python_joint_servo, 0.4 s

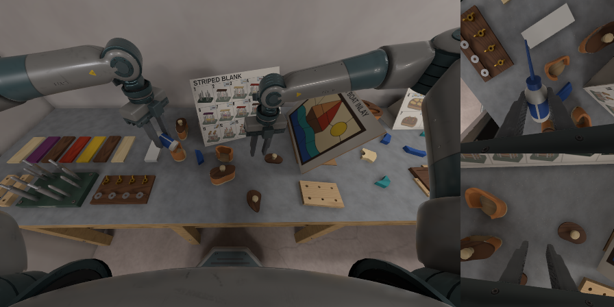R joints 104 31 -110 118 -86 73 77, 514 -111 101, 0 0 -100, 14 -99 0, 36. L joints 98 50 -89 122 -82 93 140, 506 238 179, 0 0 -100, 92 -38 -1, 37. Torso joints 741. Base. Head 0 52. Camera 132 0 579, 62 0 -79, 0 -100 0
right.servo_j([1.809, 0.535, -1.917, 2.060, -1.494, 1.275, 1.338])
right.gripper.move(0.036)
left.servo_j([1.705, 0.874, -1.554, 2.127, -1.436, 1.629, 2.439])
left.gripper.move(0.037)
torso.move(0.741)
base.move(0.000, 0.000, 0.000)
head.move(-0.001, 0.902)

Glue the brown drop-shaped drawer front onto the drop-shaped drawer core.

right.servo_j([1.790, 0.703, -1.948, 1.988, -1.513, 1.291, 1.068])
left.servo_j([1.705, 0.873, -1.554, 2.126, -1.435, 1.630, 2.439])
left.gripper.move(0.027)
